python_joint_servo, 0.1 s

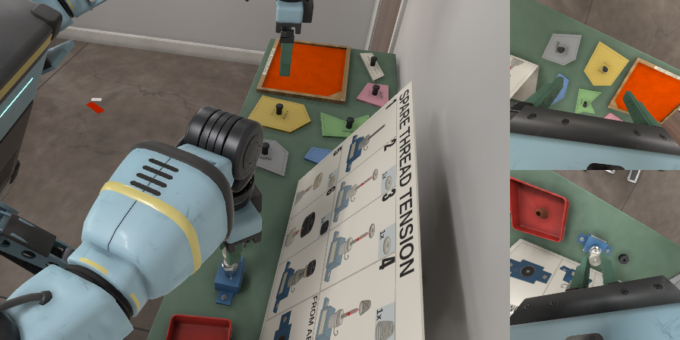R joints 128 32 -90 98 -83 92 -144, 520 -131 88, 1 1 -100, -50 86 1, 21. L joints 145 39 -105 75 108 -96 34, 593 295 180, 0 0 -100, 0 100 0, 110. Torso joints 366. Camera 567 -493 602, -2 72 -69, 100 6 3
right.servo_j([2.232, 0.555, -1.576, 1.706, -1.447, 1.607, -2.516])
right.gripper.move(0.021)
left.servo_j([2.533, 0.687, -1.839, 1.305, 1.889, -1.676, 0.589])
left.gripper.move(0.110)
torso.move(0.366)

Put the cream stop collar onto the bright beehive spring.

right.servo_j([2.225, 0.555, -1.580, 1.708, -1.454, 1.601, -2.516])
right.gripper.move(0.011)
